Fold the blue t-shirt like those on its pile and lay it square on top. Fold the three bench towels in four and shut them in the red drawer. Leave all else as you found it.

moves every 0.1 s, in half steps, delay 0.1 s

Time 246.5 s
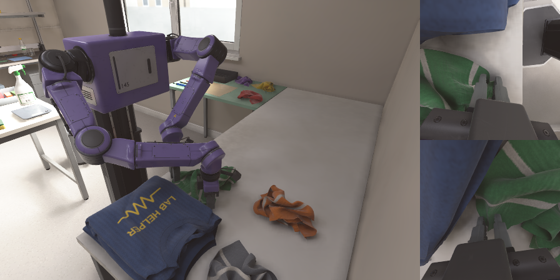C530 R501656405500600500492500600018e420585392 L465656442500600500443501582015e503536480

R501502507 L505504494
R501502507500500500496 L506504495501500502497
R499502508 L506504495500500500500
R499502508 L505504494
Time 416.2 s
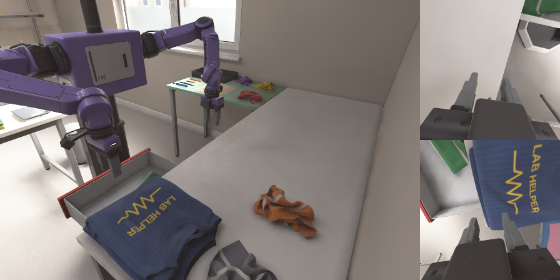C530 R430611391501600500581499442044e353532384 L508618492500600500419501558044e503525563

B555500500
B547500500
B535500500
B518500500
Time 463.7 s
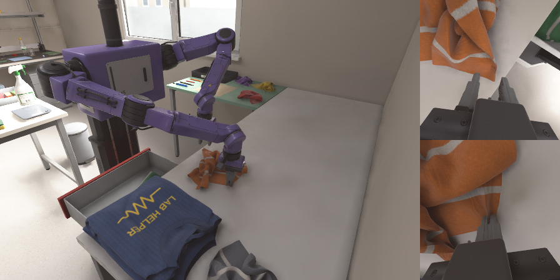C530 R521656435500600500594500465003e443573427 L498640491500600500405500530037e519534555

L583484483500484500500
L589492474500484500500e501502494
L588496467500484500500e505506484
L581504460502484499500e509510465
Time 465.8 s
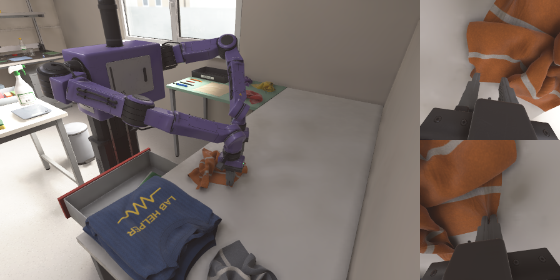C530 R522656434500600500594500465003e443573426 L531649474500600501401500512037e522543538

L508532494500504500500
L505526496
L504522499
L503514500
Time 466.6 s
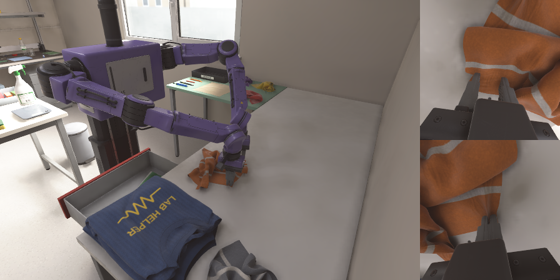C530 R521656435500600500594500465003e443573427 L533656472500600501401500514036e522547535

L500504500500500500497
L500504500500500500509
hold
hold
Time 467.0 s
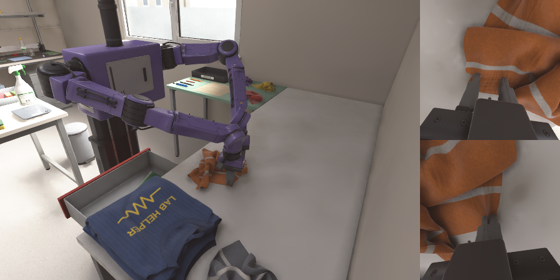C530 R521656435500600500594500465003e443573427 L533656472501600500401501515035e522547535

L498504501501500502494
hold
hold
hold
L500504500498500501495
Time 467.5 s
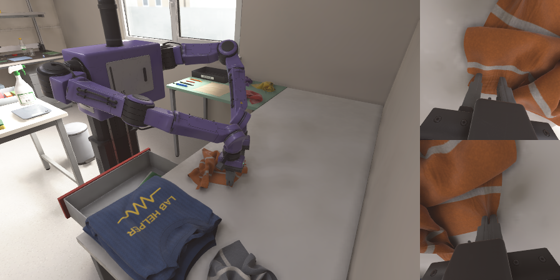C530 R521656435500600500594500465003e443573427 L533656472501600501401501515030e522547535

hold
hold
L500504503501500502500
L500504503501500502495
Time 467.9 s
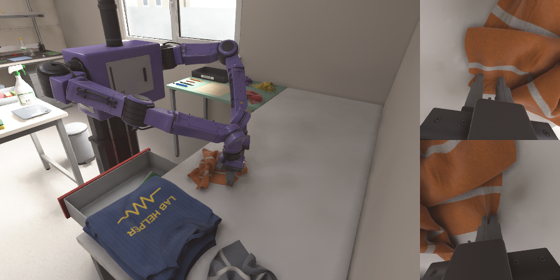C530 R521656435500600500594500465003e443573427 L533656472501600500401501515025e522547535

hold
L498504501
L498504501500500500494
hold
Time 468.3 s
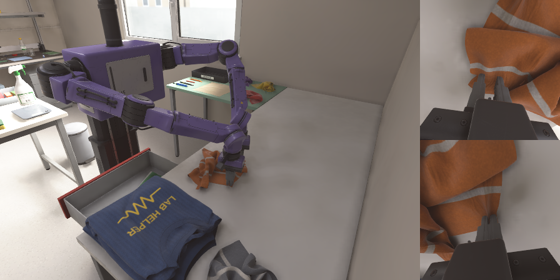C530 R521656435500600500594500465003e443573427 L533656472500600500401500515014e522547535

hold
L498504501501500502500
L498504501501500502496
hold
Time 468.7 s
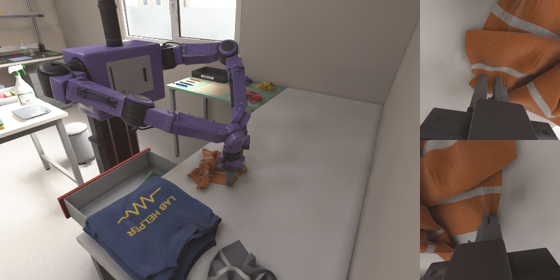C530 R521656435500600500594500465003e443573427 L533656472501600500401501515010e522547535

hold
L500504500501500502496
hold
L498504501500500500504
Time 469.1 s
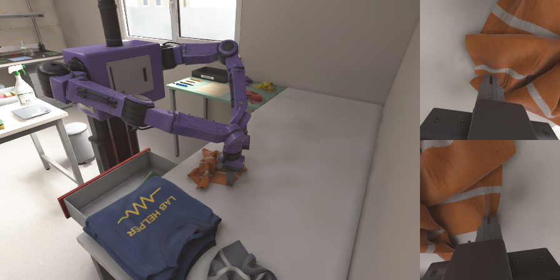C530 R521656435500600500594500465003e443573427 L533656472500600500401500515003e522547535

L498504501500500500500
hold
hold
L501504502501500502495
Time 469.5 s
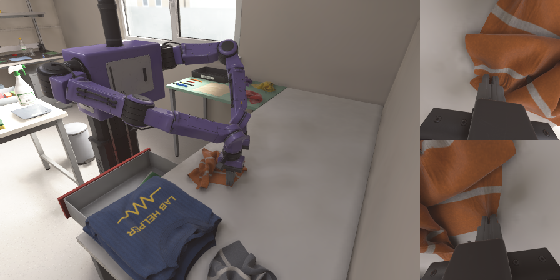C530 R521656435500600500594500465003e443573427 L533656472501600500401501515005e522547535

hold
L498504501
hold
hold
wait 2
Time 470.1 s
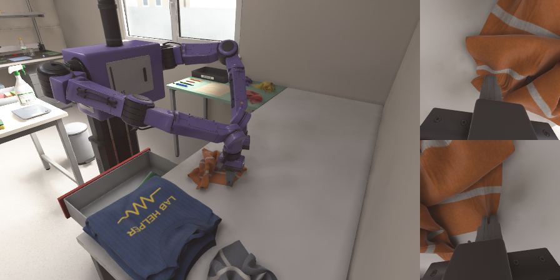C530 R521656435500600500594500465003e443573427 L533656472500600500401500515000e522547535

hold
L498500501
L500496500500500500510
L501490502500500500508
L503482500500500500508
L503478500
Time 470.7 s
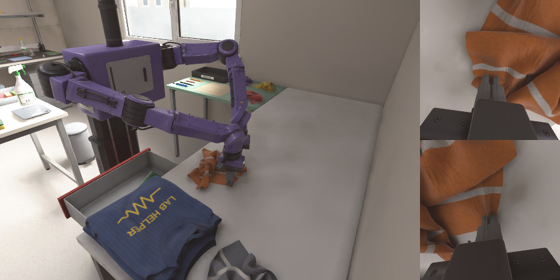C530 R522656435500600500594500465003e443573426 L533655473500600500401500515006e522546536

L502478499500504500526
L504480499e500496510
L504480499500506500509
L506482498
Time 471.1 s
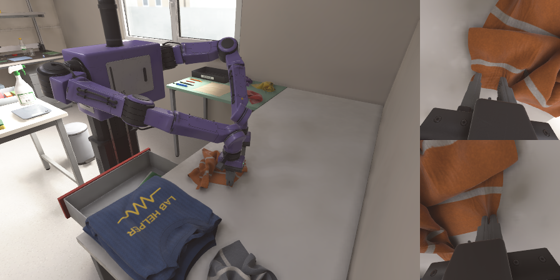C530 R521656435500600500594500465003e443573426 L534651472500600500401500517041e522544538

L504486499500506500505
L504492499
L503496500
L503498500
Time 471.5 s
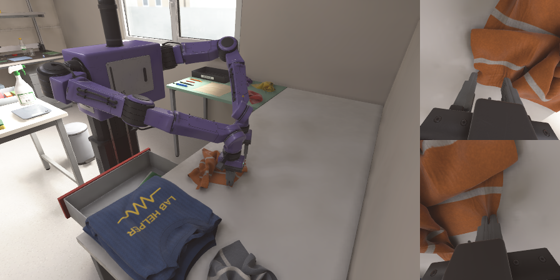C530 R521656435500600500594500465003e443573426 L534649472500600500402500519046e522544538

hold
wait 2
L501504502501504502500
L502506503501508502500
L505512504501514502500
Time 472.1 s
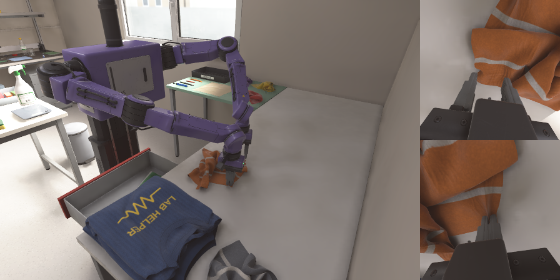C530 R521656435500600500594500465003e443573426 L535649473500600501402500521046e522544538

L508514504501520502500
L508518504501526504500
L505520504501528504500
L502522503501524504500
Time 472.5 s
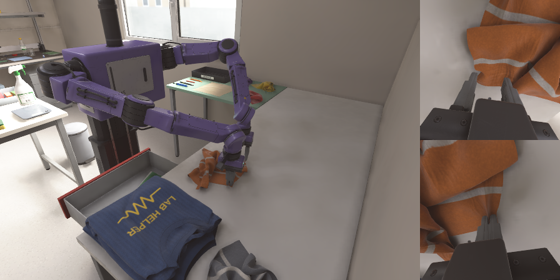C530 R522656435500600500594500465003e443573426 L536652473498600501406498535046e522547538

L501520502501518502500
L501520502
L501516502500504500500
L500514500
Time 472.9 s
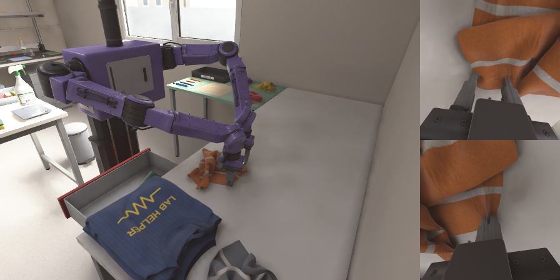C530 R521656434500600500594500465003e443573426 L536656474497600502410497543046e522549537

L500510500
hold
hold
hold
L497506502501500502494
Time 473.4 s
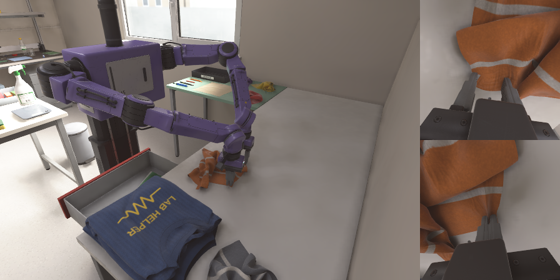C530 R521656435500600500594500465003e443573426 L536656474498600502410497543046e522549537

L494506502501500502487
L491506505e501506507
L489506506501500502493
L491506507
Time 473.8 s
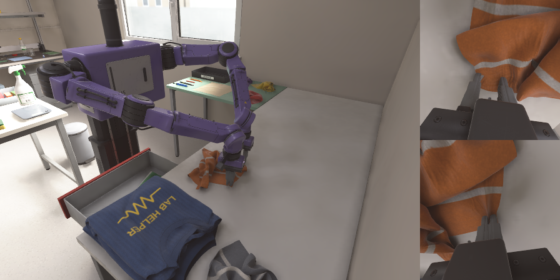C530 R521656435500600500594500465003e443573426 L535656474497600502410497543026e522550538

L491506507501500502494
L489506506
L489506506500500500490
L489506506500500500490
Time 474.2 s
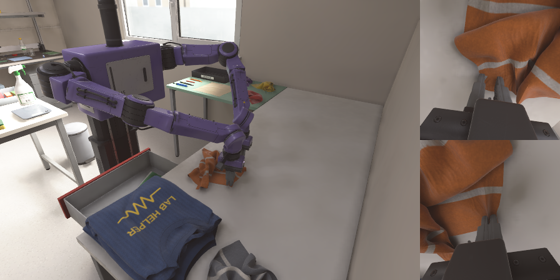C530 R521656435500600500594500465003e443573426 L534656475497600501410497543011e522549539

L491504505501500502497
L491506505
L491506505
L494506505
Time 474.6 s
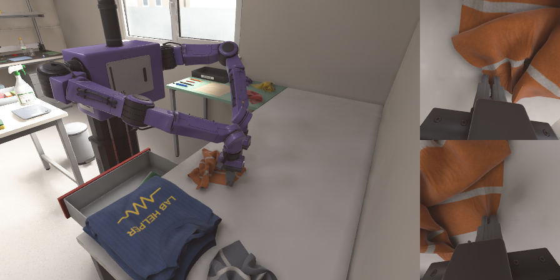C530 R521656435500600500594500465003e443573426 L532656475497600501410497543008e522549539

hold
hold
L498506504502500499495
hold
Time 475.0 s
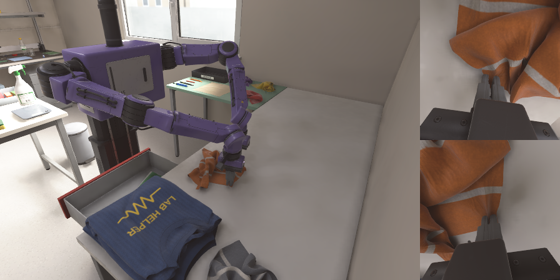C530 R521656435500600500594500465003e443573426 L532656476497600501410497543008e522549539

hold
hold
L498506501501500502500
hold
hold
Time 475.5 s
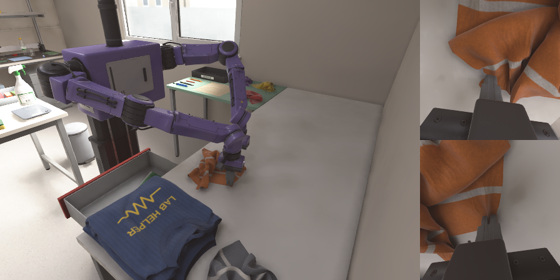C530 R521656435500600500594500465003e443573426 L532656476497600501410497543000e522548539

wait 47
L501502502500500500500
L501498502499500498508
L503490500499500496500
L503484500499500496512
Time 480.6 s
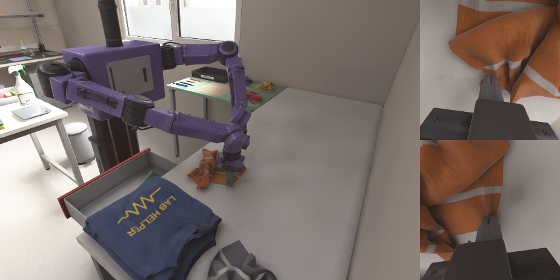C530 R521656435500600500594500465003e443573426 L532656476498600501410498543006e522548540

L503478500499500496500
L502476503499500498513
L504476505
L504478505500500500510
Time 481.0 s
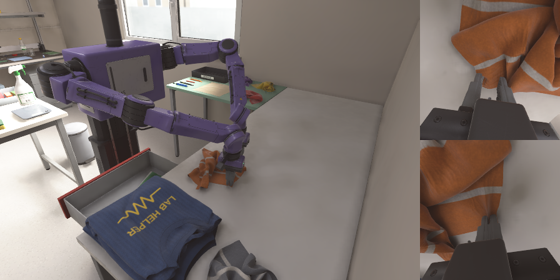C530 R521656435500600500594500465003e443573426 L532652476500600500410500543031e522545542

L504482505
L504484505500500500505
L501488504
L502492503
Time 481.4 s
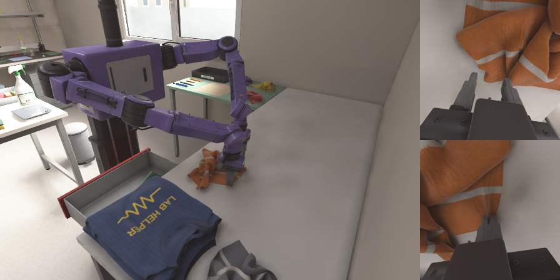C530 R521656435500600500594500465003e443573426 L533649477500600500410500543046e522543544

L501496502
hold
hold
L500506500500504500497
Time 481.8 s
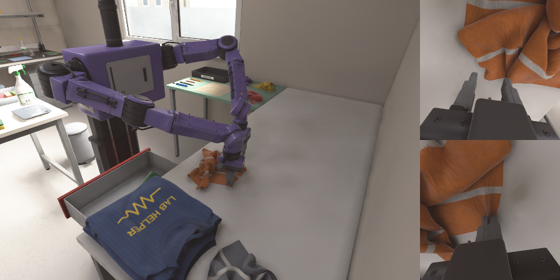C530 R521656435500600500594500465003e443573426 L533648478500600500410500543046e522543544

L500512503500508500492e501510502
L499522506501514502500e502520503
L499526508501518502497
L499530508501518502500
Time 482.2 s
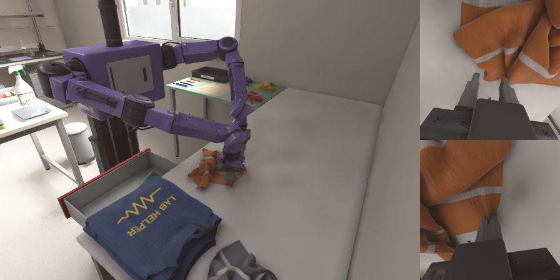C530 R522656435500600500594500465003e443573427 L533652479499600501414499551035e522546544

L498528504500514500500
L498526501
L500520500
L500514500
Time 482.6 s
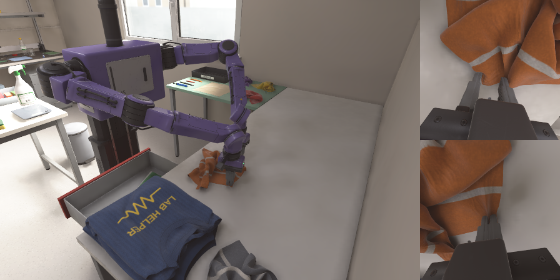C530 R521656435500600500594500465003e443573427 L533656479499600501416499555035e522548543

L500508500
hold
hold
L498506501500500500493
